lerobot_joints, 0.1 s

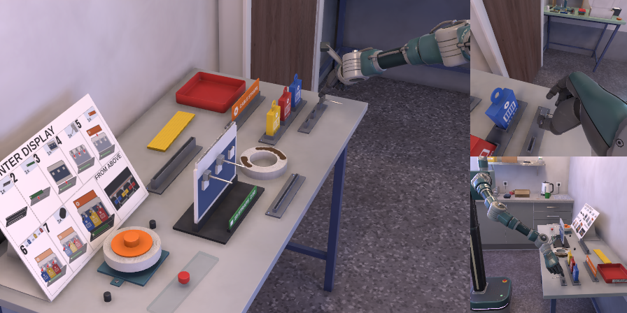R joints 46 56 -69 45 23 -37 132, 597 -644 854, 54 -6 -84, -3 -100 5, 23, tips 15 20 124, 15 73 126, 6 43 74, -10 40 66, -22 39 60. Torso joints 801. Base. Camera 50 1245 1893, 34 -76 -55, -91 -41 0
{"j1.pos": 45.7, "j2.pos": 55.8, "j3.pos": -69.5, "j4.pos": 45.0, "j5.pos": 23.2, "j6.pos": -36.9, "j7.pos": 132.0, "grip.pos": 24, "thumb_x.pos": 15.0, "thumb_y.pos": 20.3, "thumb_z.pos": 124.5, "index_x.pos": 15.1, "index_y.pos": 73.2, "index_z.pos": 125.6, "middle_x.pos": 6.5, "middle_y.pos": 43.0, "middle_z.pos": 73.8, "ring_x.pos": -10.1, "ring_y.pos": 39.9, "ring_z.pos": 66.2, "little_x.pos": -21.5, "little_y.pos": 39.1, "little_z.pos": 59.7, "t1.pos": 801.3, "forward.pos": 0.0, "left.pos": 0.0, "turn_left.pos": 0.0}

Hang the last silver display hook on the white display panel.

{"j1.pos": 45.7, "j2.pos": 55.5, "j3.pos": -69.4, "j4.pos": 44.6, "j5.pos": 23.0, "j6.pos": -36.9, "j7.pos": 132.2, "grip.pos": 22, "thumb_x.pos": 15.1, "thumb_y.pos": 23.3, "thumb_z.pos": 124.5, "index_x.pos": 15.1, "index_y.pos": 70.2, "index_z.pos": 125.6, "middle_x.pos": 6.4, "middle_y.pos": 43.1, "middle_z.pos": 73.6, "ring_x.pos": -10.1, "ring_y.pos": 39.9, "ring_z.pos": 66.0, "little_x.pos": -21.1, "little_y.pos": 38.9, "little_z.pos": 59.4, "t1.pos": 801.2, "forward.pos": 0.1, "left.pos": -0.2, "turn_left.pos": 0.0}
